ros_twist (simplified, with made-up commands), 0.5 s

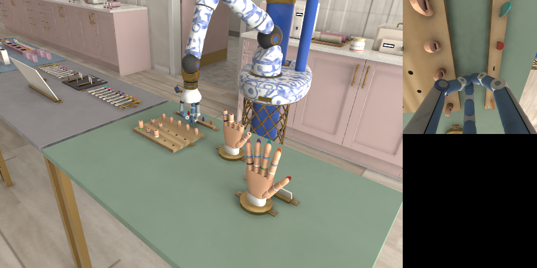R 380 -252 33, 0 0 -100, -59 81 1, 3, tips 0 -6 145, 11 4 147, -10 4 147. Base. Camera 1475 207 622, -82 -31 -49, -36 93 2

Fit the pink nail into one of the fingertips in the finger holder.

twist: {linear: {x: 0.000, y: 0.000, z: 0.021}, angular: {x: 0.00, y: 0.00, z: -0.05}}
gripper: {position: 0.000}
thumb: {thumb_x: 0.000, thumb_y: 0.000, thumb_z: 0.000}
index: {index_x: 0.000, index_y: 0.000, index_z: 0.000}
middle: {middle_x: 0.000, middle_y: 0.000, middle_z: 0.000}
cmd_vel: {linear: {x: 0.000, y: 0.000}, angular: {z: 0.000}}
